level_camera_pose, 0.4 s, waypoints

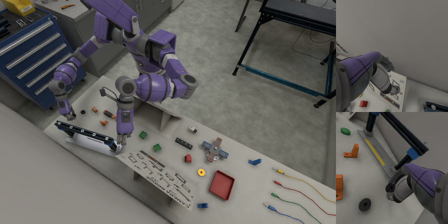R -648 997 574, 0 100 0, 20 0 -98, 22, tips 15 29 124, 24 67 125, 6 65 124, -10 43 56. L -202 663 289, -30 95 -5, -23 -2 97, 54, tips 15 -12 124, 23 -81 125, 7 -81 125, -10 -40 66. Base. Camera 1063, 1 85 52, 100 -1 0
R338749394500600500520500402022t500500500i500500500m500500500r500500500 L450666322470595495477498597054t500500500i500500500m500500500r500500500 B500500500

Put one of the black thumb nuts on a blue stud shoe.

R358737391500600500520500402008t503523492i498487496m500491497
